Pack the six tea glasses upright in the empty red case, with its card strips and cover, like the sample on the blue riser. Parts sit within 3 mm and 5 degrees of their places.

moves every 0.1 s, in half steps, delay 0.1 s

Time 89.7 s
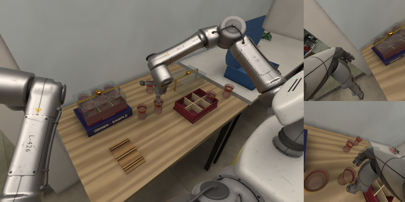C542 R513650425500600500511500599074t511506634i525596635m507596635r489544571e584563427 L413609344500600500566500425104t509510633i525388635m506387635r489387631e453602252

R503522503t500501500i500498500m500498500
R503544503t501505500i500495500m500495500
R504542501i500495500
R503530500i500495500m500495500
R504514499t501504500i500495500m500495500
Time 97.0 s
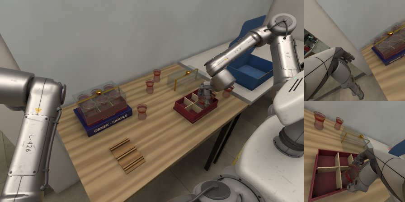C542 R575655429500600500496500600067t512509634i526592636m507592636r489543571e642563441 L412609344500600500566500425104t509510633i525388635m506387635r489387631e453602252

R516432510i500503500e553478474
R529424517501502499500
R551434533500504500500
R571452550500506500500
R587476560500508500500
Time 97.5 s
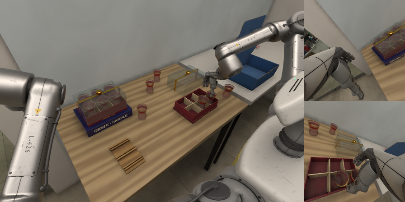C542 R581639433500600500498500600075t511506634i526596636m507596636r489543571e660560435 L412609344500600500566500425104t509510633i525388635m506387635r489387631e453602252

R591494561500508500500
R589500561501506499500
R589502561501506499500
R589504561501508499500
R587508560501508499500
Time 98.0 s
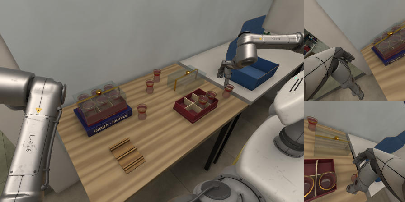C542 R605636450500600500504500600075t511506634i526596636m507596636r489543571e691578425 L413609344500600500566500425104t509510633i525388635m506387635r489387631e453603252

R577530553501508499500
R564552543501506499500e542544468
R540558525
R516552510
R504532501
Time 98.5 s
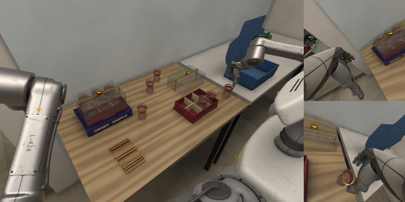C542 R624646463500600499510501600075t511506634i526596636m507596636r489543571e706592415 L413609344500600500566500425104t509510633i525388635m506387635r489387631e453603252

hold
hold
hold
hold
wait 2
R499498499
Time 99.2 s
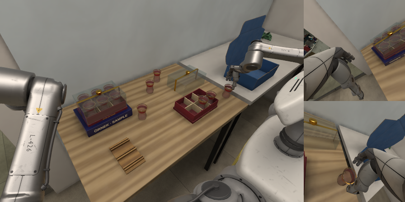C542 R624650463500600500510500600075t511506634i526596636m507596636r489543571e706592414 L413609344500600500566500425104t509510633i525388635m506387635r489387631e453603252

hold
hold
hold
R503522497501502501500t500503500i500497500m500496500
R503544497t501504500i500496500m500495500
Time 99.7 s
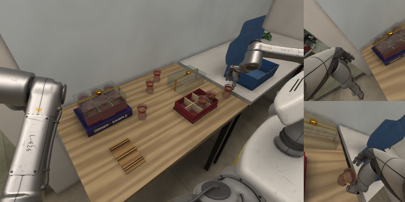C542 R624650463500600500510500600075t511506634i526596636m507596636r489543571e705591415 L413609344500600500566500425104t509510633i525388635m506387635r489387631e453603252

R501542496t501505500i500496500
R500528497t501504500i500495500m500495500
R501514499t501504500i500495500m500495500
Rt501504500i500495500m500495500
Rt501504500i500495500m500494500
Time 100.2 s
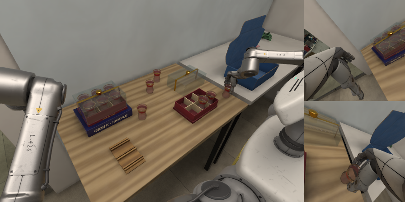C542 R624659463500600500510499599062t512511634i526590636m507589636r489543571e704590416 L413609344500600500566500425104t509510633i525388635m506387635r489387631e453603252

Rt501504500i500495500m500494500
Rt501504500i500495500m500494500
Rt501504500i500495500m500494500
Rt501504500i500495500m500494500
Rt500499500i500494500m500499499
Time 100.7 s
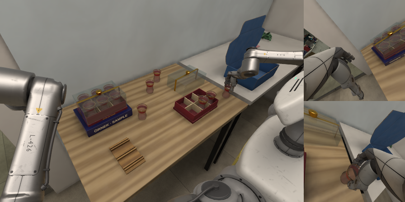C542 R624659463500600501510499599048t513517634i526582636m507581636r489543571e705590416 L413609344500600500566500425104t509510633i525388635m506387635r489387631e453603252

Ri500494500
Ri500494500
Rt501506500i500499500m500496500
Rt501512499i499498499m500494499r500501498
Rt501516498i499497499m499493499r500500497
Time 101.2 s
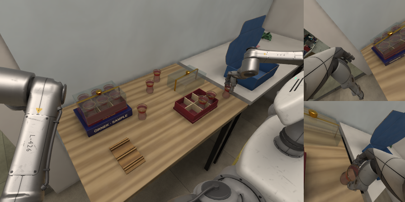C542 R624659463500600501510499599047t513515634i526576636m507579635r489543571e705590416 L413609344500600500566500425104t509510633i525388635m506387635r489387631e453603252

Rt501513498i499495498r500500497
Rt501513498i499493498m500493498r500500497
Rt501512498r500500497
R501496499t501512498i499493499r500500497
R501480499t501513498r500501497
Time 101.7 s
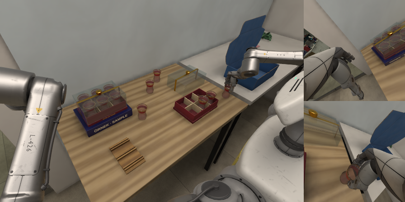C542 R624659463500600501510499599044t513518634i526577635m507578635r489544567e705590416 L413609344500600500566500425104t509510633i525388635m506387635r489387631e453603252

R500460497t501513498i499494499r500501497
R499440496t501513498r500501497
R496426493t501513498r500501497
R481418485t500513498
R466416475500498500500t500513498r500501498
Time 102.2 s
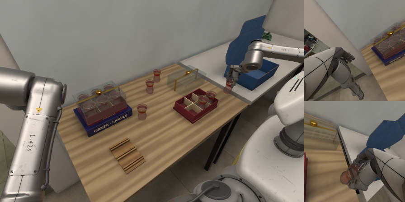C542 R623647463500600501510499599044t513518634i526577635m507578635r489545562e705591415 L413609344500600500566500425104t509510633i525388635m506387635r489387631e453603252

R449430461499496499500t500513498r500501499
R434446450499494499500t500513498
R426462444500494500500t500513498
R421472443499494501500t500513498e423434539
R421476440t500513498e416426535
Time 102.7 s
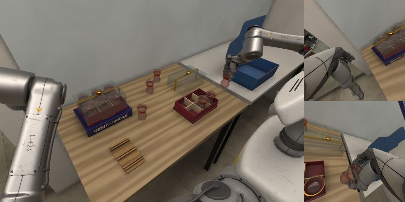C542 R608630452500600501507499600044t513518634i526577635m507578635r489546560e694580423 L413609344500600500566500425104t509510633i525388635m506387635r489387631e453603252

R421474440500496500500t500513498e407426530
R421476440500494500500t500513498e404432524
R423476442499494501500t500513498e404436516
R423474442499494501500t500513498e403440508
R423476442499494501500t500513498e400444503
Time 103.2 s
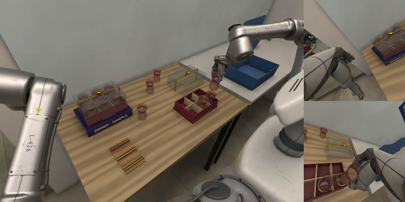C542 R586623436500600501502499600044t513518634i526577635m507578635r489546560e669560430 L413609344500600500566500425104t509510633i525388635m506387635r489387631e453602252

R423482442499494501500t500513498e398450499
R426492444499494501500t500513498e398458496
R437522453t500513498e402476500
R451550464499498501500t500513498m500493498e411492506
R474558481499498501500t500513498e437506511
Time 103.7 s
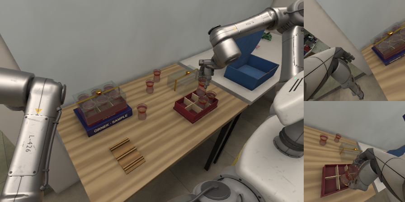C542 R565622421500600501498499600044t513518634i526577635m507578635r489546560e641547430 L412609344500600500566500425104t509510633i525388635m506387635r489387631e453602252

R494550494t500513498e463512512
R504528499t500513498
Rt500513498
Rt500513498i500494499
R503498500t500513498
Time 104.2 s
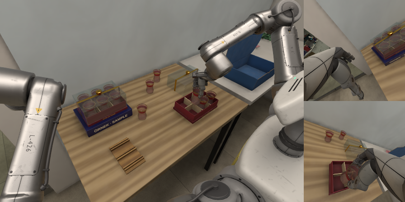C542 R561633418500600500497500600044t513518634i526577635m507578635r489546560e631548432 L413609344500600500566500425104t509510633i525388635m506387635r489387631e453602252

Rt499513498
Rt499513499
R504498501t499513499
R506500503t500513498
Rt500513498
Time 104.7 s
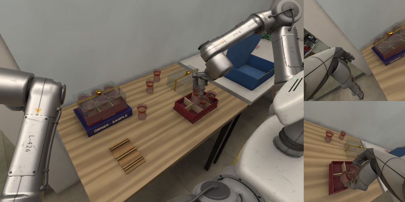C542 R561633418500600500497500600044t513518634i526577635m507578635r489546560e632549432 L412609344500600500566500425104t509510633i525388635m506387635r489387631e453602252

Rt500513498
Rt500513498
Rt500513498
R504510499t500513498
R504532499t500513498
R503552500t500513498
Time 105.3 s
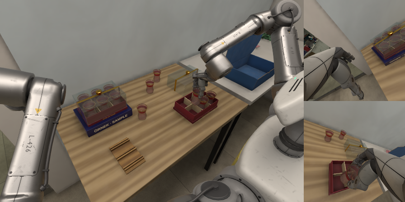C542 R562635418500600500497500600044t513518634i526577635m507578635r489546560e632549432 L413609344500600500566500425104t509510633i525388635m506387635r489387631e453602252

R501564499t500513498
R501564499t500513498
R503558500t500513498e461522512
R504546499t500513498
R504530499t500513498
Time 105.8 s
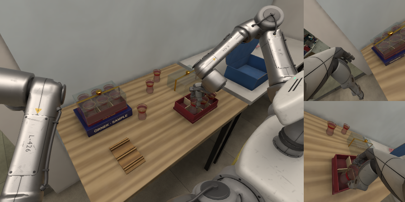C542 R562652418500600500497500600044t513518634i526577635m507578635r489546560e622555436 L412609344500600500566500425104t509510633i525388635m506387635r489387631e453602252

R503518500t500513498
Rt500513498
R503500500t500513498
Rt500513498
Rt500513498
Rt500513498
Rt500510499i499496500m500494499
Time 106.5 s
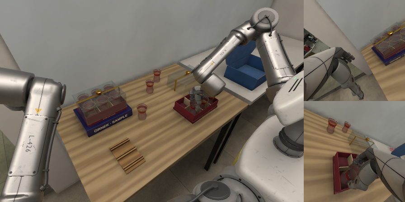C542 R562655418500600500497500600044t513518634i526577635m507578635r489546560e618557437 L412609344500600500566500425104t509510633i525388635m506387635r489387631e453602252

R503500500t500503500i500499500m500498500
R503502500t500499500i500500499m500501500
Ri500501500
Ri500501500m500501500
Rt500499500i500501500m500501500
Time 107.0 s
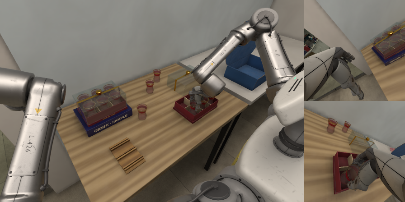C542 R562655418500600500497500600047t513516634i527578635m507579635r489546560e618558437 L412609344500600500566500425104t509510633i525388635m506387635r489387631e453602252

Rt500497500i500503500m500503500
Rt499494500i500508500m500508500r500499503
Rt499492500i499512500m500511500r500498506
Rt499494500i499510500m500510500r500497507
Rt500498500r500498507
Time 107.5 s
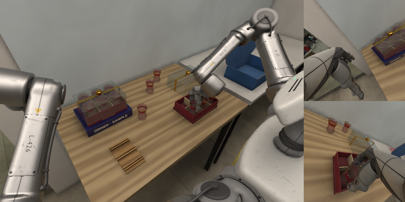C542 R562655418500600500497500600063t512509634i526588635m507589636r489545564e618558437 L412609344500600500566500425104t509510633i525388635m506387635r489387631e453602252

Rt500501500r500499505
hold
hold
Rr500500501
hold
R503498497
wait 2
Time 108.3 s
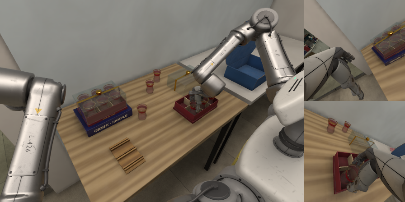C542 R562655418500600500497500600067t512509634i526592635m507592635r489543571e618558437 L412609344500600500566500425104t509510633i525388635m506387635r489387631e453602252

R503500500
hold
R503488500t499497500i500504500m499504500
R503464500t499496500i500505500
R497442506
R487426513
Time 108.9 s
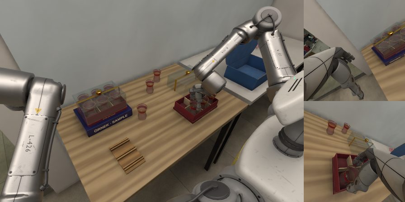C542 R561650418500600500497500600073t511506634i526596636m506596636r489543571e620556437 L412609344500600500566500425104t509510633i525388635m506387635r489387631e453602252

R469428529500502500500e524478484
R448442547500504500500e500488492
R433464560500504500500e477502500
R426484568500504500500e459512505
R423496570501506501500
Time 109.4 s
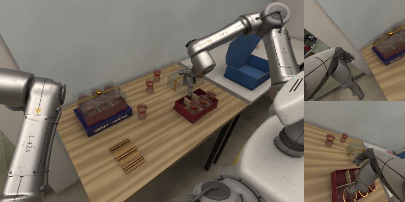C542 R548636430501600499499501600075t511505634i526596635m506596635r489543571e624552434 L412609344500600500566500425104t509510633i525388635m506387635r489387631e453602252

R422500569501506501500
R423502568501504501500
R425502569503504503500
R423502570503506503500
R422502569e431530497
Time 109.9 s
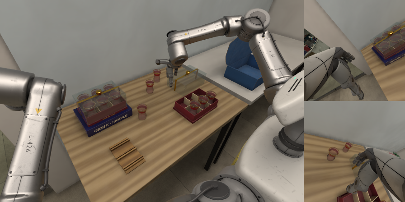C542 R526635449501600499505501600075t511505634i526596635m506596635r489543571e609558436 L412609344500600500566500425104t509510633i525388635m506387635r489387631e453602252

R423504568501504504500e428532494
R423506568503506503500
R429520565503506503500
R439546555
R458560540503502503500
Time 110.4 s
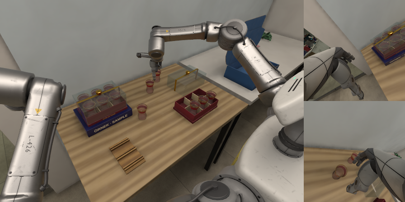C542 R505639467501600499510501600075t511505634i526596635m506596635r489543571e590568434 L412609344500600500566500425104t509510633i525388635m506387635r489387631e453602252

R480560520
R494544506
R500520500
hold
hold
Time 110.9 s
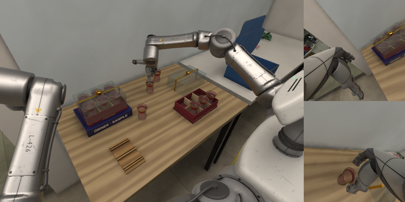C542 R500650472500600500510500599075t511505634i526596635m506596635r489543571e582577435 L413609344500600500566500425104t509510633i525388635m506387635r489387631e453602251

hold
R504524499t500502500i500497500m500497500
R504544499t501504500i500495500m500495500
R503542500
R503530500t501504500i500495500m500495500
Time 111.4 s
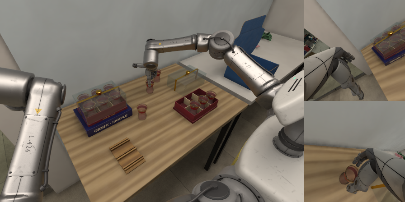C542 R500656471500600500510500599069t512508634i526593635m506593635r489543571e582579435 L412609344500600500566500425104t509510633i525388635m506387635r489387631e453602252

R504514499t501503500i500495500m500495500
R504502499t501504500i500495500m500495500
Rt501504500i500495500m500495500
Rt501504500i500495500m500495500
Rt501504500i500495500m500495500
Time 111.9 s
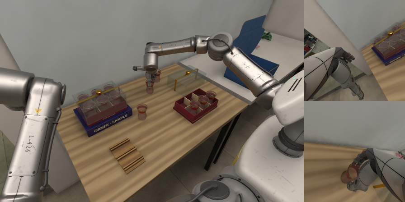C542 R500659471500600500510500599056t512513634i526586635m506586636r489543571e581581436 L412609344500600500566500425104t509510633i525388635m506387635r489387631e453602251

Rt501504500i500495500m501495500
Rt501504500i500495500m501495500
Rt501504500i500495500m500495500
R503498500t500499500i500495500m500499500
Rt500503499i500499499m500498499
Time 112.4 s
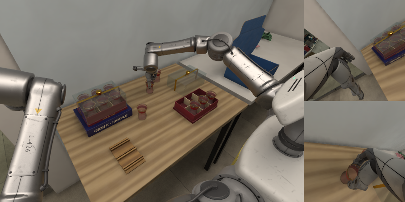C542 R500659471500600500510500599046t513517634i526579636m507579636r489543571e581581436 L412609344500600500566500425104t509510633i525388635m506387635r489387631e453602252

Rt501509499i500498499m500497499r500501498
Rt501514498i499497499m500495498r500500497
Rt501513499i499495500r500500497
Rt501512498i499494499m500493498r500500497
Rt501511499r500500497
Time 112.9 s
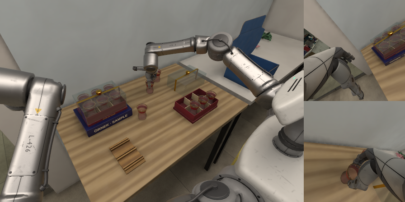C542 R500659472500600500510500599044t513519634i526579635m507579635r489543568e581581436 L412609344500600500566500425104t509510633i525388635m506387635r489387631e453602252

Rt500511499r500500497
R503494500t500511498r500501497
R506478500t501512498r500501497
R510458498t501512498r500501497
R518440495t501512499r500501497
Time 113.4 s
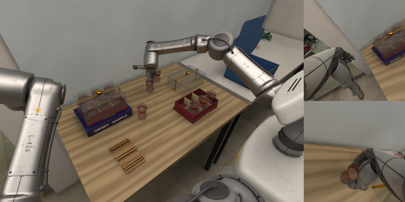C542 R501656472500600500510500599044t513518634i525578635m507579635r489544563e582580436 L412609344500600500566500425104t509510633i525388635m506387635r489387631e453602251

R532428492t500512499
R555426486t500512499r500501498
R576434482499502499500t501512498r500502499
R592450480t501512498
R599464479499502499500t500512498r500501500e582458507
